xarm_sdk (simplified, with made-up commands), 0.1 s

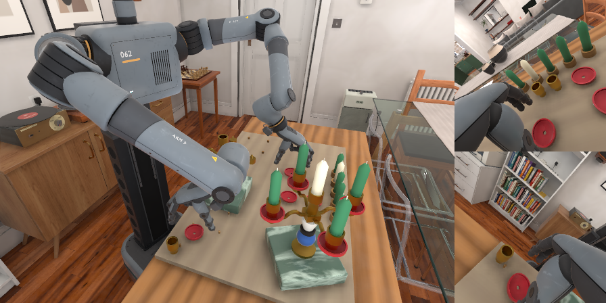R 498 -173 75, 0 0 -100, -91 -41 0, 91, tips 16 -7 124, 28 100 125, 6 100 124, -13 40 66. L 556 248 73, 1 0 -100, -81 -58 -1, 91, tips 16 7 124, 28 -100 125, 6 -101 125, -13 -40 66. Base. Camera 869 -441 567, -57 63 -53, 75 67 -1
right.set_servo_cartesian([497.9, -173.0, 74.7, -179.9, -0.3, -65.8])
right.set_gripper_position(803)
right.move_thumb(16.3, -7.0, 123.6)
right.move_index(28.5, 100.3, 124.6)
right.move_middle(5.6, 100.0, 124.2)
right.move_ring(-13.1, 40.1, 66.2)
left.set_servo_cartesian([555.7, 248.0, 72.8, -179.7, -0.3, -54.3])
left.set_gripper_position(804)
left.move_thumb(16.5, 7.1, 123.6)
left.move_index(28.5, -99.9, 124.6)
left.move_middle(5.6, -100.6, 124.7)
left.move_ring(-13.1, -40.3, 66.5)
base.move(0.0, 0.0, 0.0)

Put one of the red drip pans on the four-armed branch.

right.set_servo_cartesian([498.0, -172.9, 74.7, -179.9, -0.3, -65.8])
right.move_thumb(16.2, -7.3, 123.5)
right.move_index(28.9, 101.1, 124.1)
right.move_middle(5.6, 99.5, 124.2)
right.move_ring(-13.2, 40.1, 66.3)
left.set_servo_cartesian([558.2, 249.0, 60.1, -179.7, -0.3, -54.4])
left.set_gripper_position(665)
left.move_thumb(16.5, -2.7, 123.7)
left.move_index(27.4, -89.7, 124.6)
left.move_middle(5.6, -91.1, 124.7)
left.move_ring(-13.2, -40.3, 66.9)
base.move(0.1, 0.0, 0.0)
